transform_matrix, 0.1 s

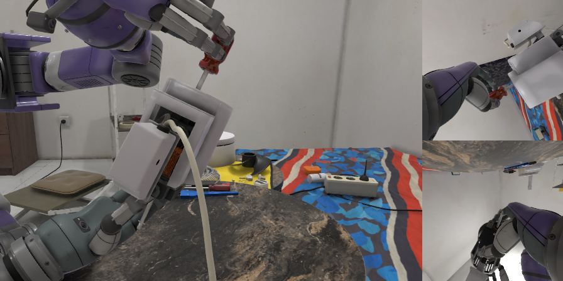R 702 108 241, 55 46 69, -41 88 -26, 75, tips 23 4 124, 21 95 125, 4 94 125, -13 93 121. L 735 163 405, 34 82 -45, -91 41 7, 19, tips 15 -29 124, 24 -63 125, 7 -63 125, -10 -43 55. Camera 960 -124 375, -60 77 -23, 79 62 2
right matrix: 0.729 -0.406 0.551 0.702 0.139 0.876 0.462 0.108 -0.670 -0.260 0.695 0.241; gripper: 0.075; thumb: 0.023 0.004 0.124; index: 0.021 0.095 0.125; middle: 0.004 0.094 0.125; ring: -0.013 0.093 0.121
left matrix: -0.245 -0.908 0.340 0.735 -0.386 0.413 0.825 0.163 -0.889 0.071 -0.452 0.405; gripper: 0.019; thumb: 0.015 -0.029 0.124; index: 0.024 -0.063 0.125; middle: 0.007 -0.063 0.125; ring: -0.010 -0.043 0.055

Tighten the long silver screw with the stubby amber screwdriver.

right matrix: 0.730 -0.405 0.550 0.702 0.140 0.877 0.460 0.109 -0.668 -0.259 0.697 0.243; gripper: 0.061; thumb: 0.019 0.063 0.106; index: 0.021 0.057 0.122; middle: 0.005 0.074 0.123; ring: -0.012 0.083 0.122
left matrix: -0.245 -0.909 0.338 0.734 -0.383 0.411 0.827 0.162 -0.891 0.073 -0.449 0.403; gripper: 0.004; thumb: 0.018 -0.045 0.120; index: 0.022 -0.055 0.123; middle: 0.006 -0.057 0.122
